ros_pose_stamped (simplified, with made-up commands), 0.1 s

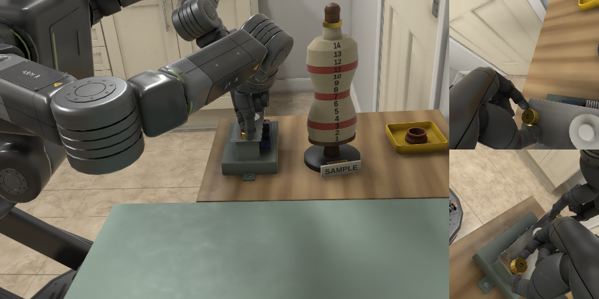R 465 -84 96, 0 -1 -100, -34 94 -1, 14, tips 15 27 124, 15 67 125, 6 44 67, -10 42 60, -21 40 54. L 465 74 96, 1 0 -100, -76 -64 0, 14, tips 15 -26 124, 15 -68 125, 6 -43 73, -10 -40 65, -22 -39 59. Base. Camera 559 -919 518, -15 86 -48, 99 11 -10
right_pose: {position: {x: 0.4654, y: -0.0845, z: 0.0961}, orientation: {x: -0.172, y: 0.985, z: -0.004, w: 0.000}}
right_gripper: {position: 0.0137}
right_thumb: {thumb_x: 0.0154, thumb_y: 0.0265, thumb_z: 0.1238}
right_index: {index_x: 0.0153, index_y: 0.0669, index_z: 0.1253}
right_middle: {middle_x: 0.0061, middle_y: 0.0435, middle_z: 0.0672}
right_ring: {ring_x: -0.0098, ring_y: 0.0416, ring_z: 0.0603}
right_little: {little_x: -0.0215, little_y: 0.0403, little_z: 0.0545}
left_pose: {position: {x: 0.4645, y: 0.0737, z: 0.0961}, orientation: {x: -0.907, y: 0.421, z: -0.003, w: 0.000}}
left_gripper: {position: 0.0142}
left_thumb: {thumb_x: 0.0152, thumb_y: -0.0262, thumb_z: 0.1242}
left_index: {index_x: 0.0152, index_y: -0.0677, index_z: 0.1253}
left_middle: {middle_x: 0.0065, middle_y: -0.0431, middle_z: 0.0727}
left_ring: {ring_x: -0.0097, ring_y: -0.0404, ring_z: 0.0651}
left_little: {little_x: -0.0217, little_y: -0.0392, little_z: 0.0588}
base: {forward: 0.0000, left: 0.0000, turn_left: 0.000}

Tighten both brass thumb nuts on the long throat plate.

right_pose: {position: {x: 0.4659, y: -0.0845, z: 0.0958}, orientation: {x: -0.373, y: 0.928, z: -0.003, w: 0.000}}
right_gripper: {position: 0.0124}
right_thumb: {thumb_x: 0.0154, thumb_y: 0.0295, thumb_z: 0.1238}
right_index: {index_x: 0.0143, index_y: 0.0670, index_z: 0.1253}
right_middle: {middle_x: 0.0061, middle_y: 0.0435, middle_z: 0.0742}
right_ring: {ring_x: -0.0098, ring_y: 0.0406, ring_z: 0.0663}
right_little: {little_x: -0.0214, little_y: 0.0393, little_z: 0.0595}
left_pose: {position: {x: 0.4649, y: 0.0739, z: 0.0970}, orientation: {x: -0.975, y: 0.224, z: 0.001, w: 0.003}}
left_gripper: {position: 0.0111}
left_thumb: {thumb_x: 0.0152, thumb_y: -0.0302, thumb_z: 0.1242}
left_index: {index_x: 0.0152, index_y: -0.0637, index_z: 0.1252}
left_middle: {middle_x: 0.0066, middle_y: -0.0439, middle_z: 0.0740}
left_ring: {ring_x: -0.0097, ring_y: -0.0404, ring_z: 0.0663}
left_little: {little_x: -0.0218, little_y: -0.0395, little_z: 0.0590}
